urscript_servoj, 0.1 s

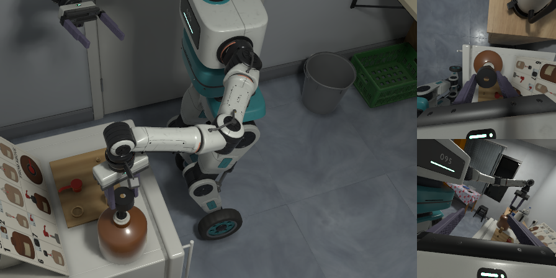R joints 50 33 -36 86 -43 87 -85, 415 -41 273, -41 91 -7, 86 41 30, 128. L joints 110 62 -87 59 -92 112 104, 480 540 257, -1 0 -100, 95 30 -1, 57. Torso joints 374. Base. Camera 611 1289 1522, -26 -55 -79, -95 30 10
servoj([0.8767, 0.5724, -0.6287, 1.4945, -0.7574, 1.5159, -1.4805]) # right
rq_move(0) # right
servoj([1.9128, 1.0769, -1.5230, 1.0233, -1.6114, 1.9623, 1.8215]) # left
rq_move(142) # left
set_torso([0.374])
set_base([0.000, 0.000, 0.0000])

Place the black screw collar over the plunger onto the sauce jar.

servoj([1.8700, 1.0834, -1.5264, 1.0236, -1.6135, 1.9102, 1.8144]) # left
rq_move(153) # left
set_base([0.000, 0.000, -0.0001])
